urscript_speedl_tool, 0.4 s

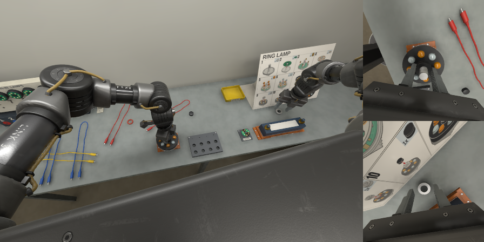R 562 703 492, 3 100 8, 95 0 -32, 48. L -70 676 302, 0 100 0, 20 0 98, 37. Base. Head -15 60. Camera 1544, 0 87 50, 100 0 0

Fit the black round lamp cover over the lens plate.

speedl(in_tool([0.000, 0.000, 0.000, 0.00, 0.00, 0.00]), a=5) # right
rq_move(144) # right
speedl(in_tool([0.000, 0.000, 0.001, 0.00, 0.00, 0.00]), a=5) # left
rq_move(135) # left
set_base([0.000, 0.000, 0.000])
set_head([0.00, 0.00])
